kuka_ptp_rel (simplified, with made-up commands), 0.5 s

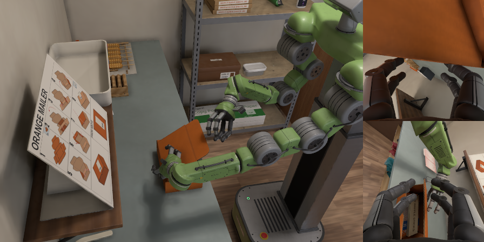R joints -13 -47 76 90 63 -82 15, 481 48 1010, 52 73 -44, 63 2 78, 31, tips 19 -24 147, 18 24 147, -18 24 147, -18 -23 147. L joints 4 42 26 17 89 -101 -107, 694 33 887, 13 -83 -54, 65 48 -59, 81, tips 18 49 147, 18 -48 147, -18 -48 147, -18 48 147. Torso joints 657. Base. Camera 824 924 1889, -16 -74 -66, -98 19 3

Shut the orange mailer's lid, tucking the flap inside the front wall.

R: PTP_REL {A1 -0.20, A2 0.19, A3 -0.59, A4 -0.18, A5 0.39, A6 1.17, A7 -0.81}
R: GRIP(31.5)
L: PTP_REL {A1 0.00, A2 -0.03, A3 0.05, A4 0.01, A5 0.01, A6 -0.02, A7 0.03}
L: GRIP(78.0)
